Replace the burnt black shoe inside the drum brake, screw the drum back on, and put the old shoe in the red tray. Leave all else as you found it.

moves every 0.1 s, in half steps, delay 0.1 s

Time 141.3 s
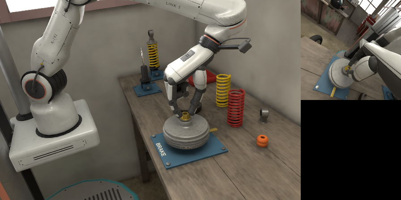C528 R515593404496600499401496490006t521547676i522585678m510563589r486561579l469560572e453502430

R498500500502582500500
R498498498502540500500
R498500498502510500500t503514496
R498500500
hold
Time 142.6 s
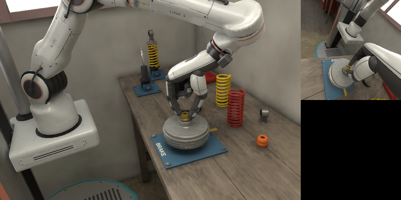C528 R515593404496600502411496545007t523547676i522587678m510563589r486561579l469560572e455505422

R498502500500498500500t500498500i500501500
R498500500500490500500t501497500i500502500
R500500502500454500500t500494500i499507499m500500503r500498503l501498503
R500500504500416500500m500500506r501499505l500498505
R498500504500398500500t499496501m500496508r501496507l500497508
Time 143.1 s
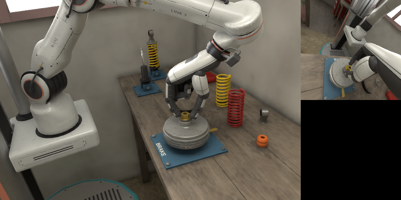C528 R516594403496600502403496522015t523541676i522592678m510563591r486559581l469558574e455505424

R498498502500396500500t499498501i500502501m499499509r500498508
R498496502498394500500m499501506r499499506l501501504
R498496502498394498500m499502505r499501505l501500502
R498496502498394498500m500500503r500500503l501500502
R496496502498394500500m500500503r500500503
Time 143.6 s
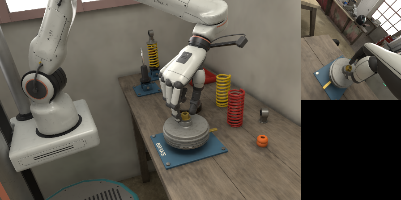C528 R516594404497600499428497431020t522538677i522596679m509562602r486557592l469557582e444495436

R496496502500394500500m500500503l500499502
R496496502500394498500r500500501
R496496502500398496500l501499501
R496498502500402496500
R496498500500408496500
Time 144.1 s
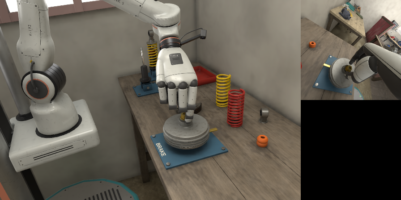C528 R516594404499600497518497402020t522538677i522596679m509562605r486557594l470555584e416485440

R496498500502418496500
R496496500502428498500
R498496500500444498500
R498496500500462496500
R498498500502472496500
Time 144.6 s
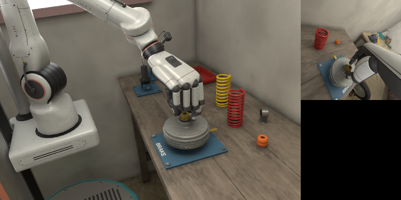C528 R515594404501600497575497434020t522538677i522596678m509562605r486557594l470555584e397483440

R498498500502474498500
R500498498500474498500
R500498498500474498500
R500498500502474498500
R500498500502474500500
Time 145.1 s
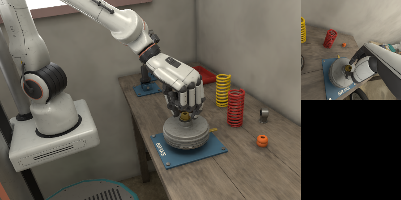C528 R515594404503600498589497455020t522538677i522596678m509562605r486557594l470555584e394483441

R498500498500474500500
R498500498500474500500
R500500500502474498500
R500498500502474498500
R500498500500474500500
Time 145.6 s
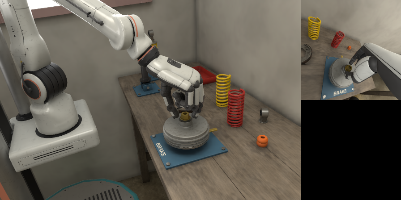C528 R515594404504600499598496479020t522538677i522596678m509562605r486557594l470555584e395483441

R500498502500474500500
R500500500502474500500
R500500500502472500500
R500500500502462500500
R498500500502452500500
